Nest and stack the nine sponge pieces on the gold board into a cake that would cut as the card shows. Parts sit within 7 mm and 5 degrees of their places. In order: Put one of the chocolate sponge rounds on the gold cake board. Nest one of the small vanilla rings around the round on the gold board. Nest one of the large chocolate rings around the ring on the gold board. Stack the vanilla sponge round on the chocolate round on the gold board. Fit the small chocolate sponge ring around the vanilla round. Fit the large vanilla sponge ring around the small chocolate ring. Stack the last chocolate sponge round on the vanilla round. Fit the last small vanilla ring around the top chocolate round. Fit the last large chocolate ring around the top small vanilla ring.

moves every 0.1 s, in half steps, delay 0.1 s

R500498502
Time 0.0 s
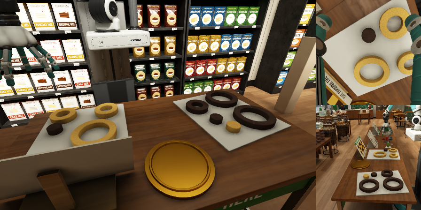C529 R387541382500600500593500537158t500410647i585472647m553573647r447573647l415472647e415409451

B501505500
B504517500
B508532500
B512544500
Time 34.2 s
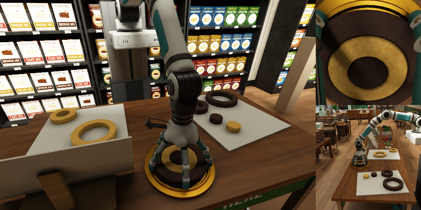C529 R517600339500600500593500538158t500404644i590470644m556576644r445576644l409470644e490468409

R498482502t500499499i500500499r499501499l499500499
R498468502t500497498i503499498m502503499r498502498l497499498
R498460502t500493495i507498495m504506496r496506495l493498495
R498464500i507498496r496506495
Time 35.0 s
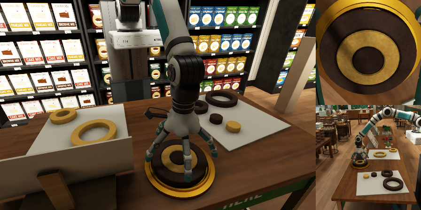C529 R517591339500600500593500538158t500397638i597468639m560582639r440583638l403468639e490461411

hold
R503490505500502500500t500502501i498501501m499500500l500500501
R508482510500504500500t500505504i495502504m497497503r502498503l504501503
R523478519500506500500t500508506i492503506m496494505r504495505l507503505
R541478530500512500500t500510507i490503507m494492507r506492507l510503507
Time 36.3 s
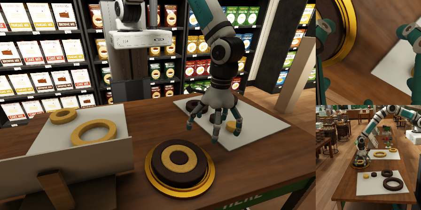C529 R550584362500600499600500506139t500418647i569477647m544561647r455561647l430477647e507452424

R587502566500524500500t500510500i490503500m494491500r507492500l510503500
R584504563500524498500t500510500i490503500m494491500r507491500l511504500
R571510556500520498500t500510500i496502500m495492500r503496500l504502500
R557512543500516498500t500509500i496501500m497497500r503496500l504502500
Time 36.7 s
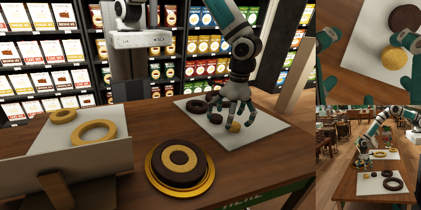C529 R570585377499600500599501488114t500430647i557481647m537551647r463551647l442481647e517454432

R537512530500510498500t500509500i498501500m498497500r502496500
R519512518500506500500t500499500i497501500m498498500r502497500l503501500
R507508507t500502500i491503499m494492499r505492499l509503499
Ri499500500m500499500r501499500l501500500
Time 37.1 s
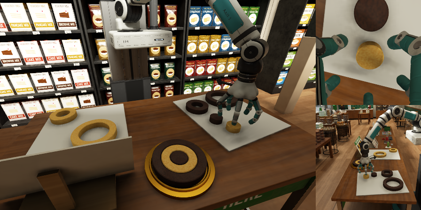C529 R580588384499600500598501479101t500439647i554482647m533546647r466547647l446483647e522458435

Rt500504500i502499500
Rt500504499
R498500502t500501500i498501500m498498500r501498500l502501500
R496518501t500503500i493502500m496494500r504495500l507502500
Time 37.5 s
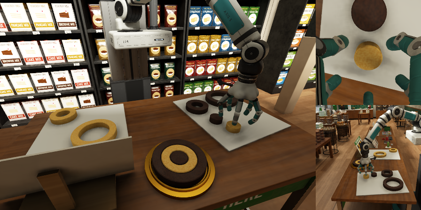C529 R580589384499600500598501479097t500442647i553483647m533545647r467545647l447483647e523458435

R496538501t500506500i490503500m494492500r506492500l510503500
R496544501t500510500i489504500m493491500r507491500l511503500
R498540502t500511500i489504500m493491500r507491500l511504500
R498528502t500511500i489504500m493491500r507491500l511504500
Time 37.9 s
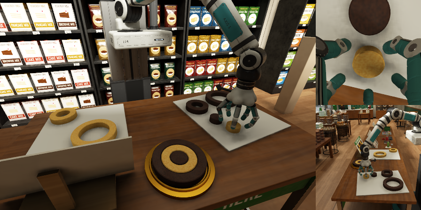C529 R580596384499600500598501479080t500449647i544486647m527537647r473538647l456486647e524464434

R495516503t500511500i490503500m494491500r507490500l510503500
R498506502t500511500i495502500m496495500r503496500l505502500
R498502502t500505500i496501500m497496500r503496500l504501500
R498500502t500505500i499500500m499499500l501500500
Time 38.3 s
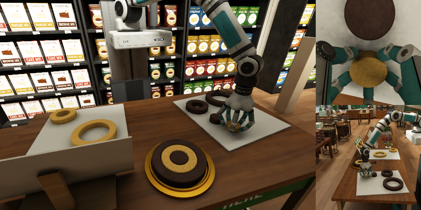C529 R580601384500600500598500479054t500463647i533489647m520527647r480528647l467489647e525467433

Rt500502499i496501498m497496498r502497498l505501498
R496500501t500503499i494502498m496494498r503495498l507502498
Rm496495498
Rl506502498
Rl505502498
R498498502
R498490502
R498478502
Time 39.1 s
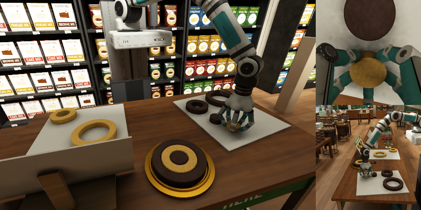C529 R580601384500600500598500479050t500466646i531490646m519526647r481526646l469490647e525467433

R498458502
R492444498
R471440480
R446448463
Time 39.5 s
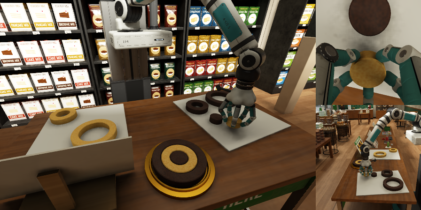C529 R579593384500600500598500479050t500466646i530490646m519526647r481526646l469490646e523461434

R426460449
R418474441
R412482438
R410488440500500500500
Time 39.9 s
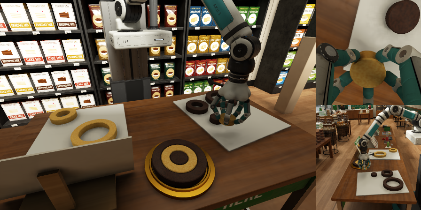C529 R565584373500600500598500479050t500466646i530490646m519526647r481526646l470490646e514453430

R412490438
R412492438
R412496438
R410500440
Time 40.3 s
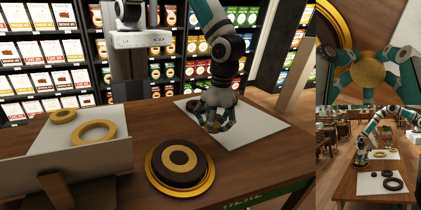C529 R546583359500600500598500479049t500466646i530490646m519526647r481526646l470490646e504451423

R410502440
R414504441
R426508449
R440512460
